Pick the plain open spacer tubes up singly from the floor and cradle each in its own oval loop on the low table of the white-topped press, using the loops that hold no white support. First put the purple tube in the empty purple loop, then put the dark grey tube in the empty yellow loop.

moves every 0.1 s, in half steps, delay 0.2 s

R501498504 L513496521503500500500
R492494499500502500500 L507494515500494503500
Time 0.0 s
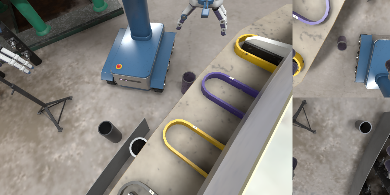C562 R353614351500600500597500476126t500425646i512574647m488574647e371512422 L530608369503600506403501525126t500575645i512426647m488426647e572531436

R479492497500504500500 L501504507494486502500
R464488494500506500500 L494506500490478503500
R450484490500508500500 L490508498487472503500
R447486493498508501500 L489508496484468503500
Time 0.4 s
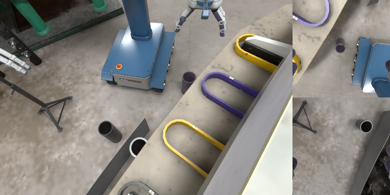C562 R349613349500600501596500473126t500425646i512574647m488574647e368514421 L528608366501600502401501516126t500575645i512426647m488426647e570525435

R457488500498508501500 L492508497483468501500
R477492504500506500500 L494506500483468499500
R492496506 L497506503483468499500
L500504506483466499500
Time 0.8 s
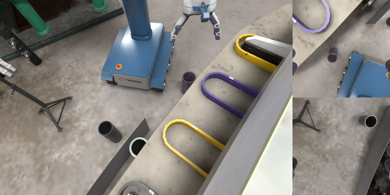C562 R339611347501600501595500468126t500425646i512574647m488574647e363519421 L524611362502599490400501492126t500575645i512426647m488426647e568521433

L502504509485468497500
L506502510483468496500
L508502512484468493500
L507502515484466493500
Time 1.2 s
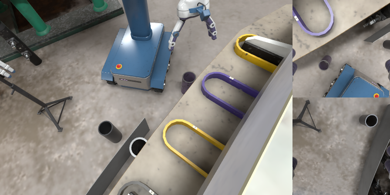C562 R339611346500600500595500468126t500425646i512574647m488574647e363519421 L522612359508597478405501467126t500575645i512426647m488426647e566519431

L509502516485466492500
L513504518485468492500
L514504520484468490500
L514504522485468489500
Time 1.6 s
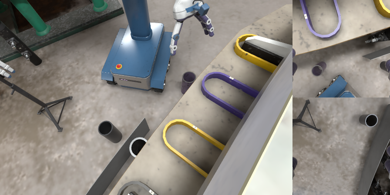C562 R339611346500600500595500468126t500425646i512574647m488574647e363519421 L523613360522592469418500443126t500575645i512426647m488426647e560512427

L514504522487468488500
L512506524487468488500
L512508526488468486500
L514510525487468485500
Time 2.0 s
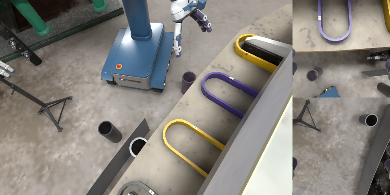C562 R339611346500600500595500468126t500425646i512574647m488574647e363519421 L524615363536587466432500427126t500575645i512426647m488426647e547502418

L513510528489468483500
L512512529490468485500
L512512532491468484500
L513514531493468482500
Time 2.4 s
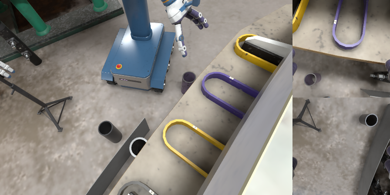C562 R339611346500600500595500468126t500425646i512574647m488574647e363519421 L526617368553579470451500413126t500575645i512426647m488426647e525497407

L513518534493468482500
L513520536493468480500
L511522535495470478500
L510524536496470480500
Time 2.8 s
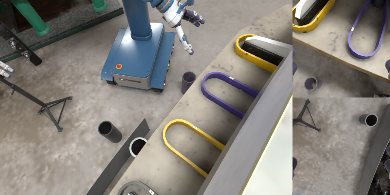C562 R339611346500600500595500468126t500425646i512574647m488574647e363519421 L528621375570569480473500404126t500575645i512426647m488426647e502501398

L510524536497470481500
L508526538499470480500
L508530540500470479500
L508532540500470479500
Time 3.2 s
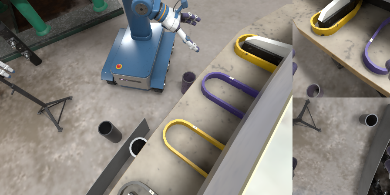C562 R339611346500600500595500468126t500425646i512574647m488574647e363519421 L530626383582557496495500400126t500575645i512426647m488426647e488512393

L507534539502470480500
L507536542503470479500
L505536540503470479500
L505536540504470480500
